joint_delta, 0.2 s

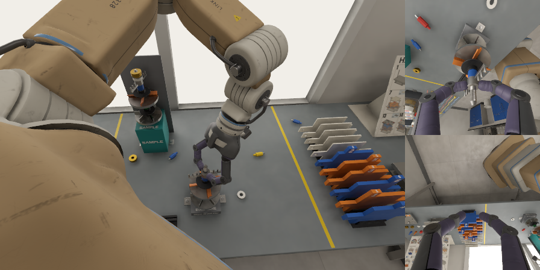R joints 126 58 -98 124 -84 23 24, 352 -299 312, 18 18 -97, -71 70 0, 24, tips 0 -21 146, 0 20 147. L joints 112 27 -121 120 -67 31 -98, 231 232 171, -42 5 -91, -11 -99 0, 15, tips 0 17 129, 0 -15 130. Torso joints 565. Base. Head 48 50. Camera 70 56 610, 43 48 -77, 74 -67 0

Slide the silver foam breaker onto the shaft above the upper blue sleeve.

Rt500499500i500500500 L498499500499501499501486t500501500i500499500 B500500500
